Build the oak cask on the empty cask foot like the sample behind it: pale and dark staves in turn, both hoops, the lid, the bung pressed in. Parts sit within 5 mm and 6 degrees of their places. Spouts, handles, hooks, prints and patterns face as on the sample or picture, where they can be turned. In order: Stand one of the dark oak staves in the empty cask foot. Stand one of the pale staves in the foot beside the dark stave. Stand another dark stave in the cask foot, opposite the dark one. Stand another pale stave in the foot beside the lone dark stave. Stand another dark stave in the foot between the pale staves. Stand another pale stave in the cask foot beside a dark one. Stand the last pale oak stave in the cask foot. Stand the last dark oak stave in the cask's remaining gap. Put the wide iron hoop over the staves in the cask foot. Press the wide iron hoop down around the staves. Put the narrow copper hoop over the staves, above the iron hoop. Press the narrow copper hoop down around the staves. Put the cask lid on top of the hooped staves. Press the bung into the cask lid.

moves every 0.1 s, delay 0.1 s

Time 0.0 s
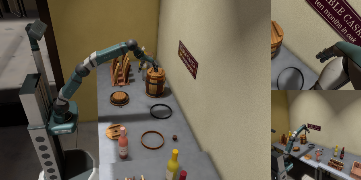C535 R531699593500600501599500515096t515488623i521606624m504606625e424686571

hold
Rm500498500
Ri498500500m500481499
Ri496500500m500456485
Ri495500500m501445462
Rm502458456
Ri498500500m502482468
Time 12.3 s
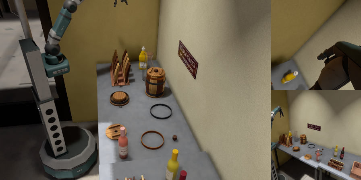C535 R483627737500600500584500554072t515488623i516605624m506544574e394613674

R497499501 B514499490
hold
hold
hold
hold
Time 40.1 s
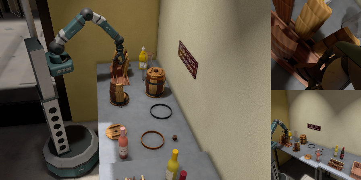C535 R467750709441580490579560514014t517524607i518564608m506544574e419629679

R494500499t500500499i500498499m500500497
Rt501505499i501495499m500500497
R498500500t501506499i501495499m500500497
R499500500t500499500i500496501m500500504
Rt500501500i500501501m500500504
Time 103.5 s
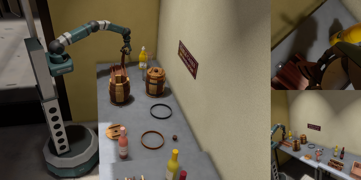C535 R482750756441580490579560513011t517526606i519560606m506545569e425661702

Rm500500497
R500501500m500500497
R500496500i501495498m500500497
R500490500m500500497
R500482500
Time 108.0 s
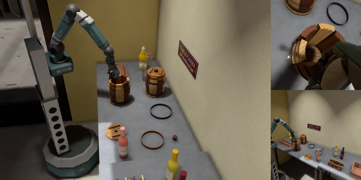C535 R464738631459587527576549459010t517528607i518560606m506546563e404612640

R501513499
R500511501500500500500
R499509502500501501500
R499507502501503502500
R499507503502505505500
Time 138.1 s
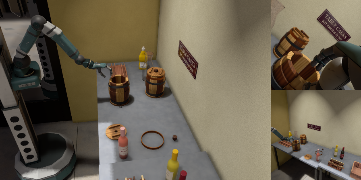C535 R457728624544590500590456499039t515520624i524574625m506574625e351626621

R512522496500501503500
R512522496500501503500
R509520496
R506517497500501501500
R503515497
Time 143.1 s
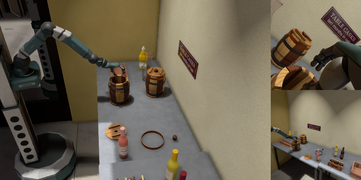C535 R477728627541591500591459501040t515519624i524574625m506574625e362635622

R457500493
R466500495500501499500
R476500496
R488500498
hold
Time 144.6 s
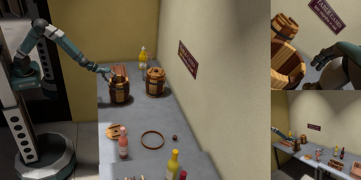C535 R466729605539592495591461489040t515519624i524574625m506574625e356630615

R500528497
R499527499
R499523499
R499518499
R499515499
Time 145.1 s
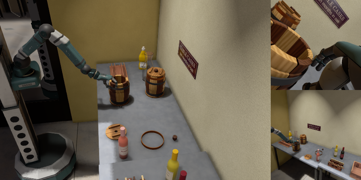C535 R467742603539592495591461487040t515519624i524574625m506574625e364637613

R499514499
R498517499i499498500
R498520499
R499516499500500502500i499493500
R500506500i499493500
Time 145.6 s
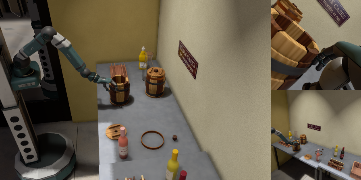C535 R467749602540591494591460487043t515519624i524579625m506574625e368641612

R499494501i500493500
R500482501i500493500
R500470500
R499463500i500501500
R499462502i500503500
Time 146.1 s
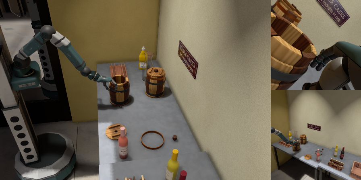C535 R467743602539592494591461487039t515519624i524571625m506574625e364638613

R497465506500499500500
R491476520500497499500
R485487534500494498500
R482495540500493497500
R483498538500493497500
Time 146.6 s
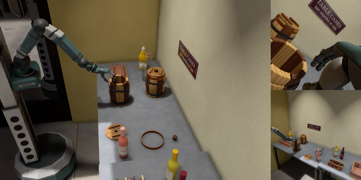C535 R463729610541591496591459491040t515519624i524574625m506574625e354629616

R487499531500495498500
R491499522500496499500
R495499512
R498500506
hold
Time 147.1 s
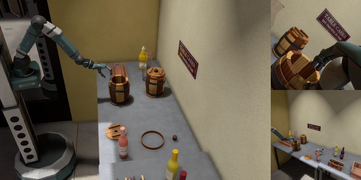C535 R457728623544590499590456499040t515519624i524574625m506574625e351626621

R501500500500500500500
hold
R500500500
hold
R502504502
R506511504500499501500
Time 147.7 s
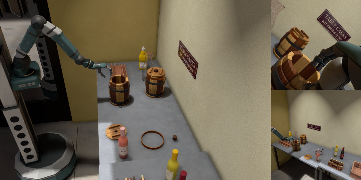C535 R457728624544590500590456499040t515519624i524574625m506574625e351626621

R511517506500499502500
R513520508500499503500
R513521508500499503500
R512520508500499502500
R508518507500499501500
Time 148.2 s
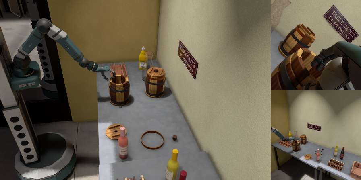C535 R462737627540592501592460501040t515519624i524574625m506574625e358631622

R502515505500499501500
R497513502
R496512501
R498511501
hold
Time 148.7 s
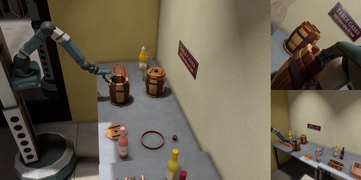C535 R463745629539592501592461502040t515519624i524574625m506574625e363636623

R498496499500500499500
R494483495500501498500
R491473492500501498500
R488466489500502497500
R488466490500502497500
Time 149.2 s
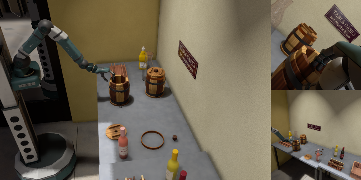C535 R460738627541591501591459501040t515519624i524574625m506574625e360633622

R490472492
R494483494500501499500
R498493497
hold
hold
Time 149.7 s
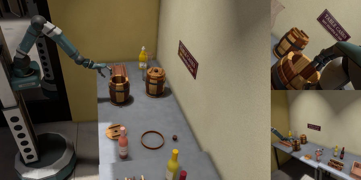C535 R457728624544590500590456499040t515519624i524574625m506574625e351626621

hold
R500497490500502499500
R501496479500504497500
R502498467500506495500
R502503461499507494500
R501513468499506496500
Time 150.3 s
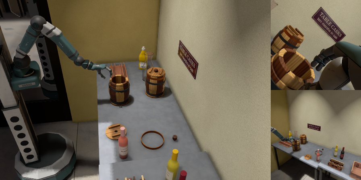C535 R457726616547588498588453494040t515519624i524574625m506574625e351626618

R501522480499504497500
R501528490
R500530496
R499530499
R499529500
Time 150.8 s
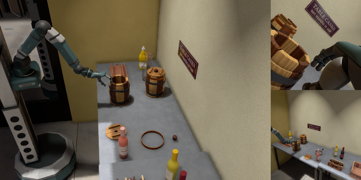C535 R458738606551586494585448490040t515519624i524574625m506574625e359633614

R499524500
R499519501
R497516501
R497514501
R498509501
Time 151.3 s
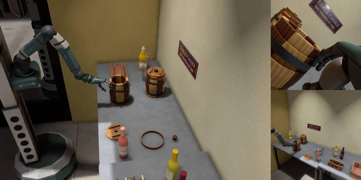C535 R457749606551586494585448490040t515519624i524574625m506574625e367640614

R499505501
R500492500
R500477500500500501500i500496499
R500464500i500498500
R500459501
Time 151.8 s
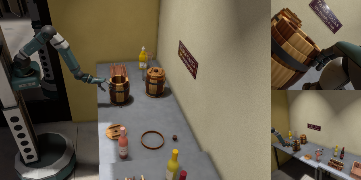C535 R457747607552585494585448490040t515519624i524574625m506574625e365638614

R500459504500499501500i500501500
R500463510500498502500
R501475525500495504500
R501489537501493506500
R501498537501493505500
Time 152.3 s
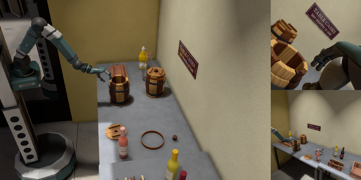C535 R457728612549587496587451493040t515519624i524574625m506574625e352627617

R501499528501495504500
R500499515500497502500
R500499506
hold
hold
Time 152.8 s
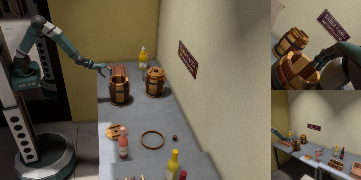C535 R457727623544590499590456499040t515519624i524574625m506574625e351626621

R493508503500500494500
R485517506500499488500
R481523507500499483500
R481525507500499481500
R486528505500499482500
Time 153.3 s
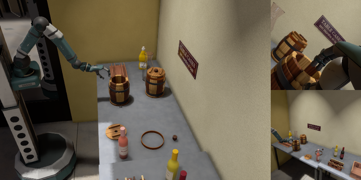C535 R452733625557582500582443500040t515519624i524574625m506574625e355629621

R494530504500499484500
R501530502500500485500
R505528500500500487500
R505523499500500492500
R503517500500500496500
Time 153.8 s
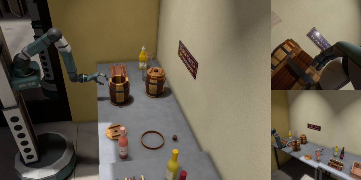C535 R450747627578563501563422501040t515519624i524574625m506574625e374649622

R501511500
R500509500
R500508500
R499509500
R500507500m500496500
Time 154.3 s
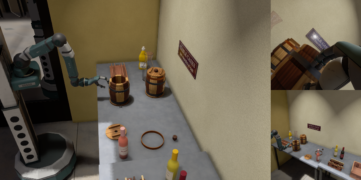C535 R451752627580560501560420501042t515519624i524574625m506578625e378656622

Rm500493500
Rm500491500
Rm500490499
Rm500489499
R499502500m500488498
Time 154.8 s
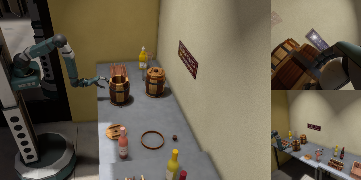C535 R451753627581559501559419501043t515519624i524574625m506580626e379658622

R496499501m500487498
R495491501500500504500m500489498
R495482501500500507500
R496472500500500509500m500501500
R498465500500500512500m500506501
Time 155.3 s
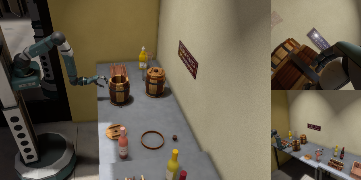C535 R449750627578563501563422501037t515519624i524574625m507567624e375651622

R504464498500500514500m500507501
R509467497500501516500
R515473495500501517500
R518477493500501517500
R518481493500501516500
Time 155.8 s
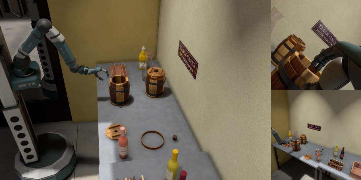C535 R452734626559580500580441500040t515519624i524574625m507574625e357630622

R514484494500501513500
R508491497500501507500
hold
hold
hold
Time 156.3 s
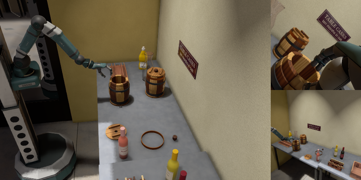C535 R457727624544590500590456499040t515519624i524574625m507574625e351626621

hold
R510499501500500501500
R522499502
R537498503500499502500
R547498504
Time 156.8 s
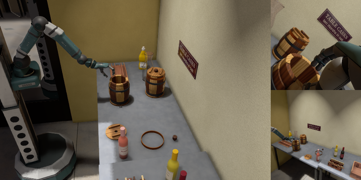C535 R463727624543590500590457500040t515519624i524574625m507574625e353627621

R553500505500499502500
R554504506
R551508505500499501500
R543511504500499501500
R526518503
